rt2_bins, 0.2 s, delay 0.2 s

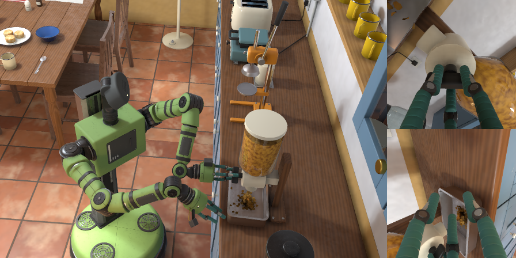R 683 59 152, 60 53 -60, -7 -72 -69, 41. L 591 242 174, 71 71 1, -67 67 31, 28. Camera 1272 -708 1501, -51 52 -69, 67 74 6

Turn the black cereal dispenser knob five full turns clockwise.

0 128 128 128 128 128 128 154 128 128 129 187 184 138 255
